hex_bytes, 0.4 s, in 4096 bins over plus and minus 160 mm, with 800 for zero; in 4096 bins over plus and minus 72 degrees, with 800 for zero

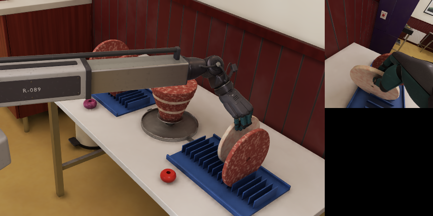R 332 701 1102, 27 94 21, 62 0 -78, 8, tips 15 35 122, 19 58 122, 4 58 123, -13 58 119, -28 57 108. Base. Camera 886, 4 52 86, 100 -7 0

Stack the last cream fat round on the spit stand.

7ED806710800800800FFF7FE80C7FE8008008007FE80D8038008008007FD81B804800800800
